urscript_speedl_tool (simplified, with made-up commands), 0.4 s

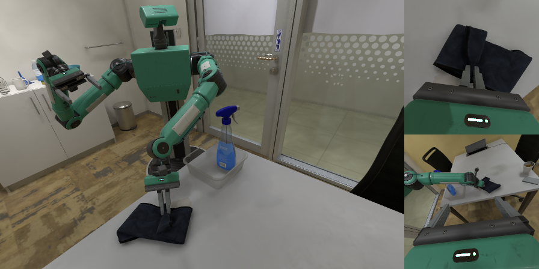R -462 219 720, 75 43 -49, -60 16 -78, 110. L -156 546 432, 7 83 -56, -99 0 -12, 8. Camera 1322, -3 51 86, 100 6 0

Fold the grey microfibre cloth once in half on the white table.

right: speedl(in_tool([0.001, -0.002, 0.003, 0.00, 0.00, 0.00]), a=5)
right: rq_move(0)
left: speedl(in_tool([0.069, -0.024, 0.046, -0.03, 0.08, 0.05]), a=5)
left: rq_move(237)
